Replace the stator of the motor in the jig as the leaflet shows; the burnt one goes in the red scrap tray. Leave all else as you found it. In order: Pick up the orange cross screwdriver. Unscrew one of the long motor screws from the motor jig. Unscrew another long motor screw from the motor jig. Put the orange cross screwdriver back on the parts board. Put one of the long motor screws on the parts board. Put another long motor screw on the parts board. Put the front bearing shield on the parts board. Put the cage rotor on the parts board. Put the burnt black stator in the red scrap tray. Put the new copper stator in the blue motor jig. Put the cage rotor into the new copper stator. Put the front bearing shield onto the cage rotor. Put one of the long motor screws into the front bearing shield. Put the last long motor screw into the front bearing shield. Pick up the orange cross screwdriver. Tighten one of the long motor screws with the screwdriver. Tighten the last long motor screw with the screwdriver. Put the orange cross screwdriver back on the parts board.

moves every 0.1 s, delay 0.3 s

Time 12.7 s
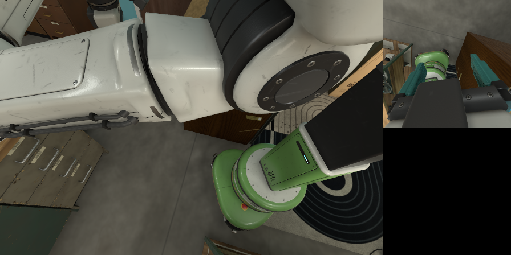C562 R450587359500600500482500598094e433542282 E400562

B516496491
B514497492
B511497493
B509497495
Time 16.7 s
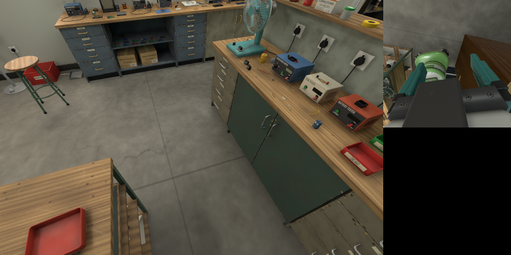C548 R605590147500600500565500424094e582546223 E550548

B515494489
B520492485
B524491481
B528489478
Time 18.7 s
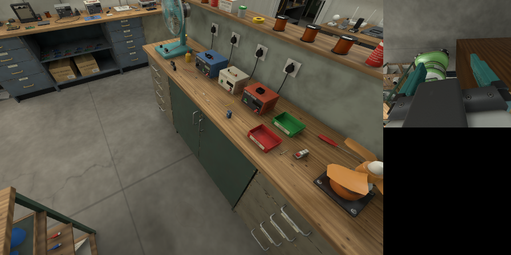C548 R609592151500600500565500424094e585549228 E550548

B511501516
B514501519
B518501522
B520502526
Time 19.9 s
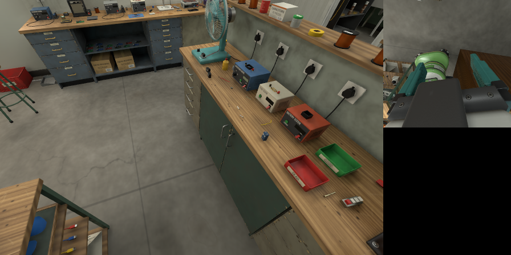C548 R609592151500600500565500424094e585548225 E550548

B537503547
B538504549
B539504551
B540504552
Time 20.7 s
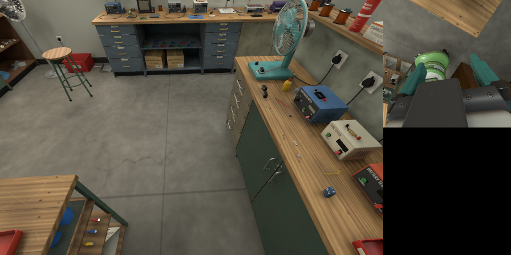C548 R609592151500600500565500424094e585549224 E550548

B541504553
B541504553
B540504552
B540504551
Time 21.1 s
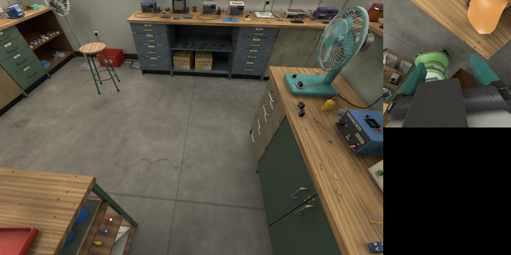C548 R609592151500600500565500424094e584549228 E550548

B539504550
B538504549
B537504548
B535503546
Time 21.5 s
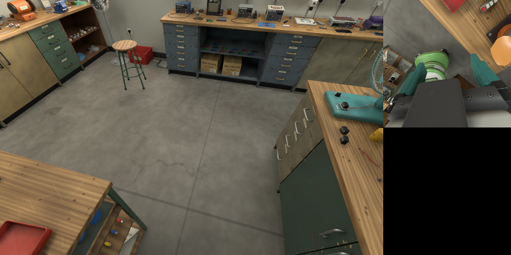C548 R609592151500600500565500424094e584548228 E550548

B533503543
B532503541
B531503539
B529503537
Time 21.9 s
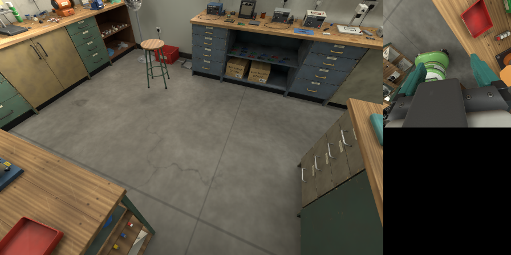C548 R609592151500600500565500424094e584549228 E550548

B526502534
B523502531
B522502528
B520501525
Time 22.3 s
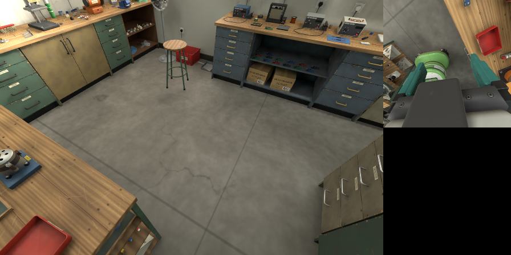C548 R609592151500600500565500424094e585549225 E550548

B517501522
B514501518
B511501515
B509501512
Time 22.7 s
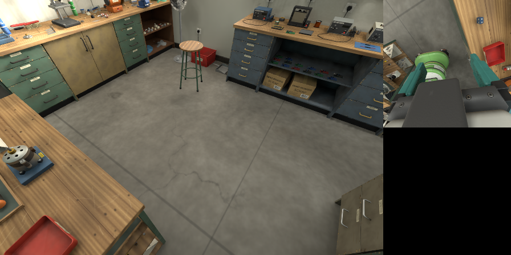C548 R609592151500600500565500424094e585548226 E550548

B506500508
B503500504
B502500502
B503500501
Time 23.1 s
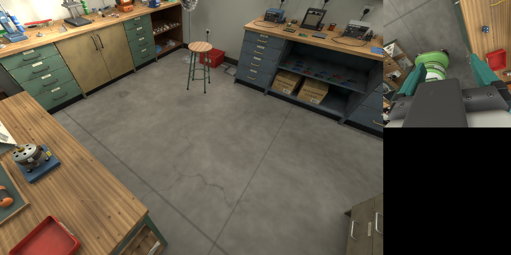C548 R609592151500600500565500424094e584548228 E550548

B505499502
B507499504
B510499505
B513498507
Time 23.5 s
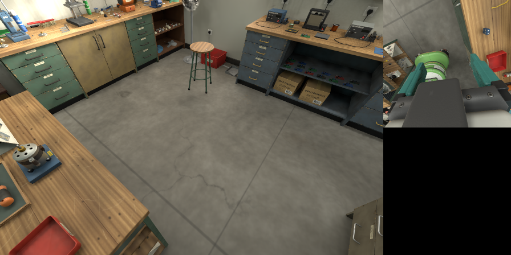C548 R609592151500600500565500424094e585549228 E550548

B516498509
B518498509
B521497511
B524497513
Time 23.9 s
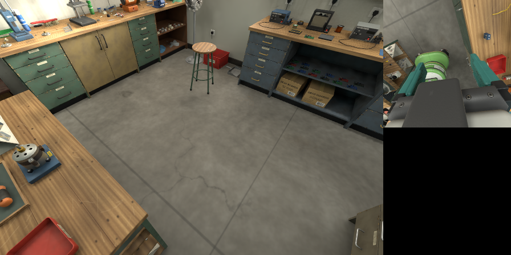C548 R609592151500600500565500424094e585549228 E550548

B526497513
B528497514
B530496516
B532496517
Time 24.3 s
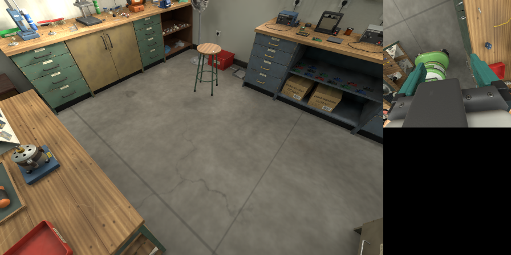C548 R609592151500600500565500424094e585548228 E550548

B533496518
B535496519
B537496519
B538496519
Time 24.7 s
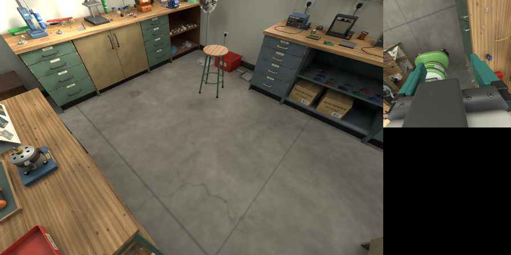C548 R609592151500600500565500424094e585548228 E550548

B539495521
B540495521
B541496521
B541496522
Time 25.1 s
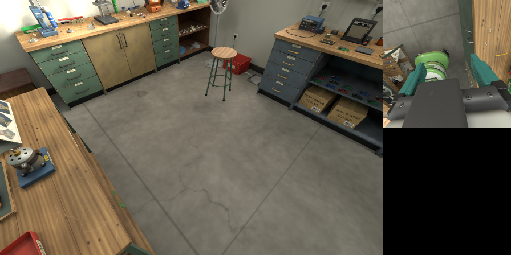C548 R609592151500600500565500424094e584549226 E550548

B541495522
B541495521
B541495521
B541495522
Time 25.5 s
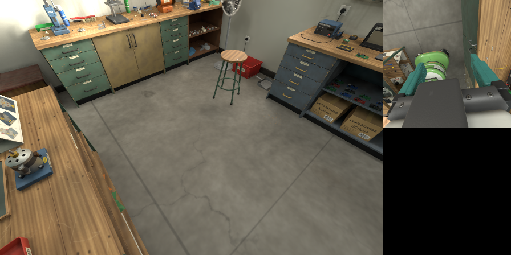C548 R609592151500600500565500424094e584548226 E550548

B540496522
B540496521
B539495520
B538495520
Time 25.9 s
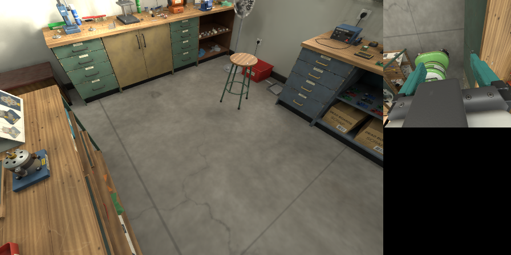C548 R609592151500600500565500424094e584548228 E550548

B536496519
B535496518
B534496517
B532496517
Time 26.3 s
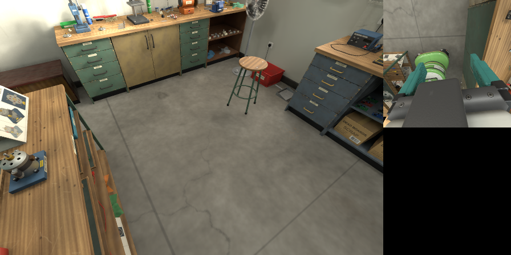C548 R609592151500600500565500424094e584548228 E550548

B529497516
B527497514
B526497513
B524497513
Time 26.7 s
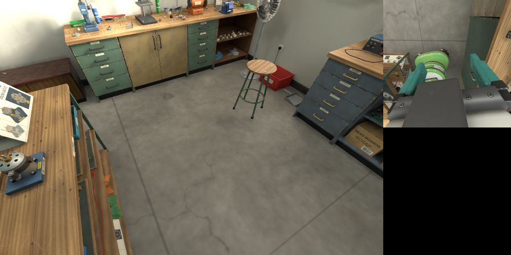C548 R609592151500600500565500424094e584548228 E550548

B521497511
B518498509
B515498508
B513498507
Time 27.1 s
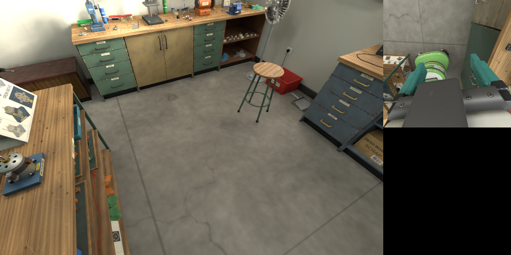C548 R609592151500600500565500424094e584548227 E550548

B510499506
B507499504
B505499502
hold
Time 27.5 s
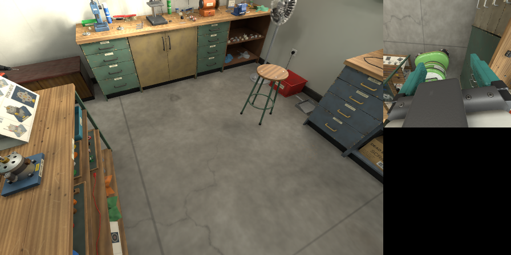C548 R609592151500600500565500424094e584549227 E550548

B502500502
B504498504
B507496505
B511495508
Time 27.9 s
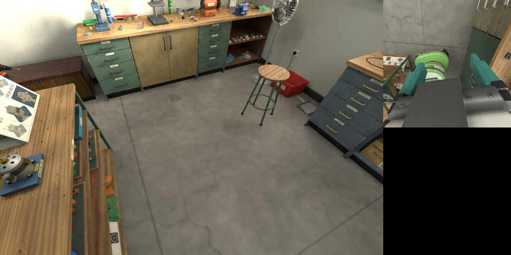C548 R609592151500600500565500424094e585548228 E550548

B514494511
B516493513
B519491514
B523490517
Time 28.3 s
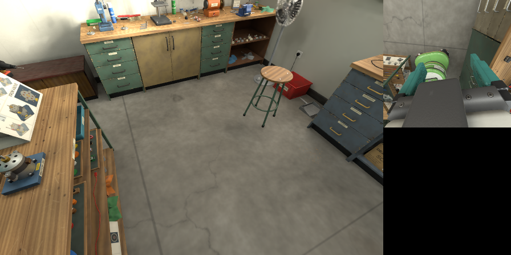C548 R609592151500600500565500424094e584549227 E550548

B526489519
B528488521
B530487523
B532486524
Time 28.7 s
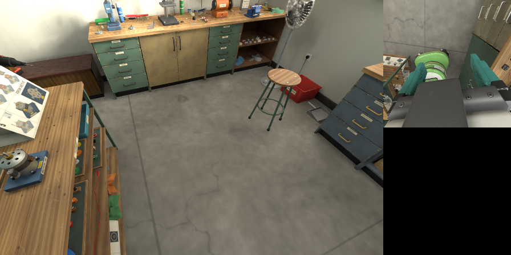C548 R609592151500600500565500424094e584548226 E550548

B534485526
B536485527
B538484528
B539483529
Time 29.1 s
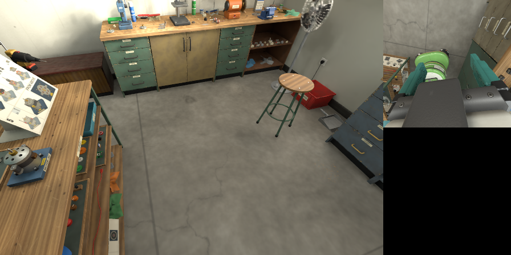C548 R609592151500600500565500424094e585549228 E550548

B540483530
B540483531
B541483531
B541483531
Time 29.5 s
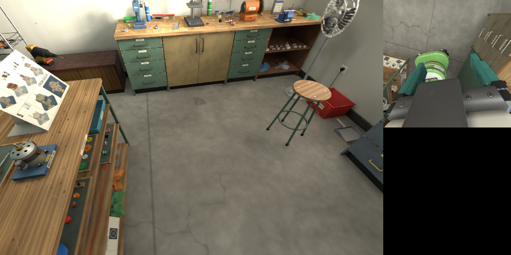C548 R609592151500600500565500424094e585549228 E550548

B541483531
B541483531
B540483530
B539483529
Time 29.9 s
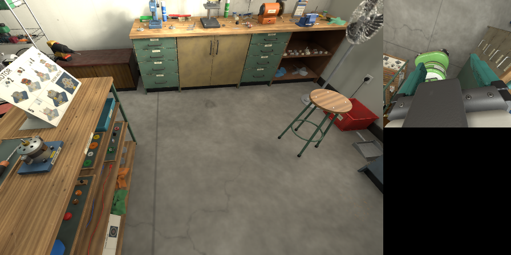C548 R609592151500600500565500424094e585549228 E550548

B538483529
B537484528
B536485527
B534486526
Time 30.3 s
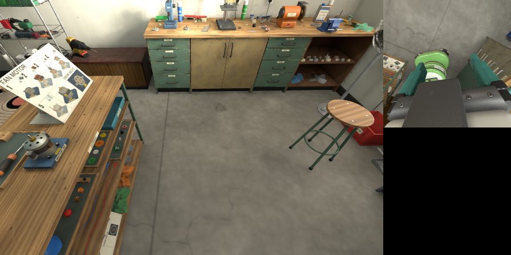C548 R609592151500600500565500424094e584549226 E550548

B532486524
B529487522
B527488520
B525489518
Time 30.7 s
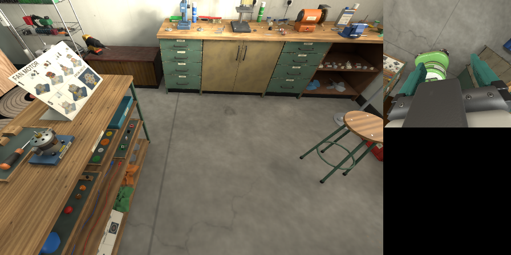C548 R609592151500600500565500424094e584548226 E550548

B522491517
B519492515
B516493512
B513494509
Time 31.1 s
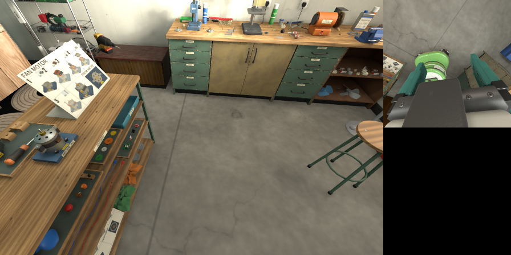C548 R609592151500600500565500424094e584548227 E550548

B509496507
B506497505
hold
hold
